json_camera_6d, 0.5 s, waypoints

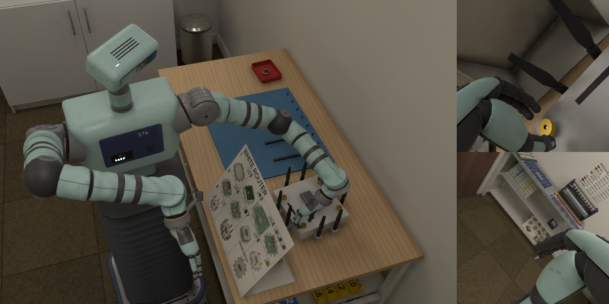R -97 280 1166, -2 67 74, 40 69 -61, 81, tips 13 -10 103, 18 89 104, 3 90 105. L 267 247 1572, 1 72 69, 90 -30 31, 33, tips 13 -16 105, 18 -62 105, 4 -62 105. Base. Camera 1405, 2 -67 -74
{"right": {"position": [-0.097, 0.280, 1.166], "rotation": [0.916, -0.284, 0.283, 0.400, 0.688, -0.605], "gripper": 0.081, "thumb": [0.013, -0.010, 0.103], "index": [0.018, 0.089, 0.104], "middle": [0.003, 0.090, 0.105]}, "left": {"position": [0.267, 0.247, 1.572], "rotation": [-0.431, -0.620, 0.655, 0.902, -0.304, 0.306], "gripper": 0.033, "thumb": [0.013, -0.016, 0.105], "index": [0.018, -0.062, 0.105], "middle": [0.004, -0.062, 0.105]}, "base": [0.000, 0.000, 0.000]}

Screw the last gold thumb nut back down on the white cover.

{"right": {"position": [-0.097, 0.280, 1.166], "rotation": [0.916, -0.284, 0.283, 0.400, 0.688, -0.605], "gripper": 0.081, "thumb": [0.013, -0.010, 0.103], "index": [0.018, 0.089, 0.104], "middle": [0.003, 0.090, 0.105]}, "left": {"position": [0.282, 0.161, 1.552], "rotation": [-0.274, -0.663, 0.696, 0.962, -0.184, 0.204], "gripper": 0.033, "thumb": [0.013, -0.016, 0.105], "index": [0.018, -0.062, 0.105], "middle": [0.004, -0.062, 0.105]}, "base": [0.000, 0.000, 0.000]}
